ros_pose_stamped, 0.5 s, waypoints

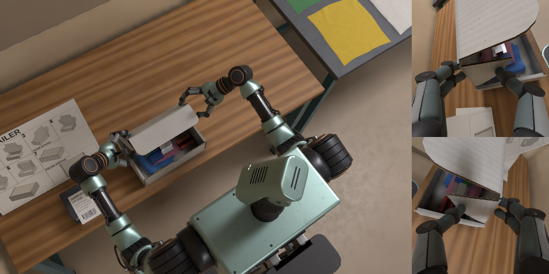R 537 -132 1001, 22 74 -64, 83 20 52, 49, tips 0 -34 146, 12 32 147, -12 32 147. L 537 122 1000, 23 -73 -64, -84 19 -51, 49, tips 0 34 145, 12 -33 147, -12 -32 147. Base. Camera -25 294 2476, 27 -26 -93, -57 -82 6
right_pose: {position: {x: 0.5373, y: -0.1317, z: 1.0011}, orientation: {x: -0.483, y: -0.765, z: -0.410, w: 0.115}}
right_gripper: {position: 0.0488}
right_thumb: {thumb_x: 0.0000, thumb_y: -0.0337, thumb_z: 0.1456}
right_index: {index_x: 0.0115, index_y: 0.0325, index_z: 0.1467}
right_middle: {middle_x: -0.0115, middle_y: 0.0319, middle_z: 0.1466}
left_pose: {position: {x: 0.5370, y: 0.1217, z: 1.0003}, orientation: {x: 0.489, y: -0.762, z: 0.409, w: 0.113}}
left_gripper: {position: 0.0488}
left_thumb: {thumb_x: 0.0000, thumb_y: 0.0337, thumb_z: 0.1454}
left_index: {index_x: 0.0115, index_y: -0.0326, index_z: 0.1467}
left_middle: {middle_x: -0.0115, middle_y: -0.0318, middle_z: 0.1467}
base: {forward: 0.0000, left: 0.0000, turn_left: 0.000}

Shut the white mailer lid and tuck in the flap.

right_pose: {position: {x: 0.5302, y: -0.1314, z: 0.9936}, orientation: {x: -0.474, y: -0.765, z: -0.423, w: 0.104}}
right_gripper: {position: 0.0470}
right_thumb: {thumb_x: 0.0000, thumb_y: -0.0318, thumb_z: 0.1456}
right_index: {index_x: 0.0115, index_y: 0.0314, index_z: 0.1466}
right_middle: {middle_x: -0.0115, middle_y: 0.0315, middle_z: 0.1466}
left_pose: {position: {x: 0.5293, y: 0.1218, z: 0.9931}, orientation: {x: 0.480, y: -0.763, z: 0.421, w: 0.099}}
left_gripper: {position: 0.0454}
left_thumb: {thumb_x: 0.0000, thumb_y: 0.0327, thumb_z: 0.1454}
left_index: {index_x: 0.0115, index_y: -0.0276, index_z: 0.1457}
left_middle: {middle_x: -0.0115, middle_y: -0.0315, middle_z: 0.1466}
base: {forward: 0.0001, left: 0.0001, turn_left: 0.000}
